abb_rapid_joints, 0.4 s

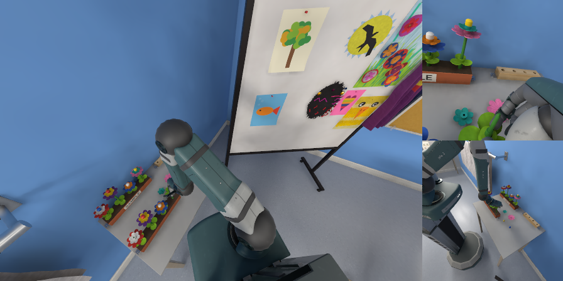R joints -34 49 133 -42 34, 410 272 139, -8 36 -93, 99 12 -3, 6, tips 18 31 107, 18 61 109, 6 44 67. Torso joints 811. Base. Camera 14 148 962, 64 -21 -74, -32 -95 0
MoveAbsJ [-33.7,49.4,132.6,-42.1,34.1], vmax, fine, tool0;
g_MoveTo 6.3;
Set_thumb [18.1,31.1,106.8];
Set_index [17.9,60.6,108.6];
Set_middle [6.2,44.2,67.3];
Set_torso [811.2];
Set_base [0.0,0.0,0.0];

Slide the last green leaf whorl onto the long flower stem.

MoveAbsJ [-33.7,60.4,126.8,-47.4,34.1], vmax, fine, tool0;
g_MoveTo 3.1;
Set_thumb [18.0,32.4,105.6];
Set_index [18.3,56.7,106.7];
Set_middle [6.2,44.3,67.5];
